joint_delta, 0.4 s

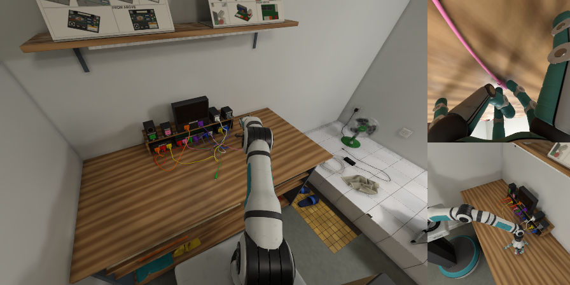R joints 30 71 51 -24 55 87, 659 -437 14, -8 -34 -94, -23 -91 35, 34, tips 0 28 100, 111 -36 129, 14 19 148, -14 19 147, -112 -37 129. Torso joints 683. Base. Camera 19 151 835, 67 -30 -68, -41 -91 0

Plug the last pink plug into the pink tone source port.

R500493504501503498501t500500500i500500500m500501499r500501499l500500500 B500500500
